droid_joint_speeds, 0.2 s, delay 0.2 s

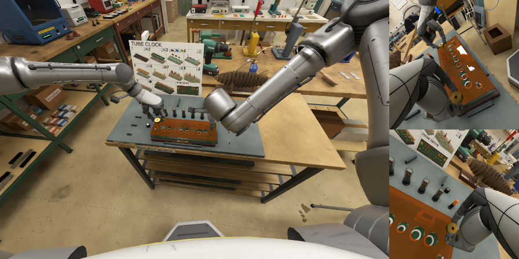R joints 107 47 -124 135 45 -71 141, 553 -117 86, 0 -1 -100, 95 -31 0, 13, tips 15 30 133, 16 70 135, 7 49 67, -11 46 60. L joints 85 59 -89 103 125 -48 -53, 602 141 85, -1 1 -100, 13 99 1, 12, tips 16 -32 133, 18 -71 135, 7 -48 68, -11 -46 60. Torso joints 721. Base. Head -4 50. Camera 134 -4 555, 64 -5 -77, -7 -100 0

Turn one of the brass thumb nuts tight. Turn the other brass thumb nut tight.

[-0.10, 0.28, -0.01, -0.07, -0.41, 0.63, -0.79, 0.89, 0.000, 0.000, 0.000, 0.000, 0.000, 0.000, 0.000, 0.000, 0.000, 0.000, 0.000, 0.000, 0.34, 0.06, -0.80, 0.41, -1.95, 0.70, 2.56, 0.88, 0.000, 0.000, 0.000, 0.000, 0.000, 0.000, 0.000, 0.000, 0.000, 0.000, 0.000, 0.000, -0.004, 0.000, 0.000, 0.00, 0.00, 0.00]
